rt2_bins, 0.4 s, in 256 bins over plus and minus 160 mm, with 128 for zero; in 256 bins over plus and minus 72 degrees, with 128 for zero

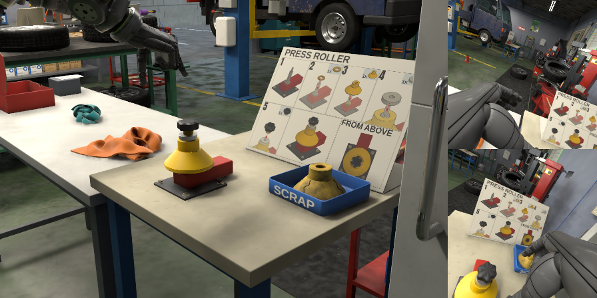R 479 -49 262, 24 18 -95, 91 -39 16, 50, tips 13 -4 104, 13 80 107, 5 36 62, -8 34 55, -18 33 50. L 479 271 373, 49 -73 -47, -84 -55 -2, 81, tips 13 10 103, 18 -89 104, 3 -89 105, -11 -90 102, -24 -88 86. Base. Camera 2 -864 427, 57 75 -32, 79 -61 -1

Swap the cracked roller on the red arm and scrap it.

1 128 128 128 128 128 128 97 128 128 128 128 128 128 128 128 128 128 128 128 128 128 128 128 128 128 128 128 128 0 128 128 128 128 128 128 128 128 128 128 128 128 128 128 128 128 128 128
